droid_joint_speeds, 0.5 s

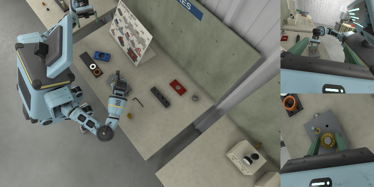R joints 102 71 -65 120 -74 71 -35, 452 -244 45, 8 53 -84, 99 -16 0, 48. L joints 100 27 -23 95 -50 79 -30, 466 88 355, -28 -96 -7, -96 28 3, 110. Torso joints 337. Base. Camera 314 -874 1390, 16 33 -93, 85 -53 -4

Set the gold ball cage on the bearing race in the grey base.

[0.00, 0.00, 0.00, 0.00, -0.01, 0.01, 0.01, 0.45, 0.00, 0.00, 0.00, 0.00, 0.00, 0.00, 0.00, 0.00, 0.000, 0.000, 0.000, 0.000]
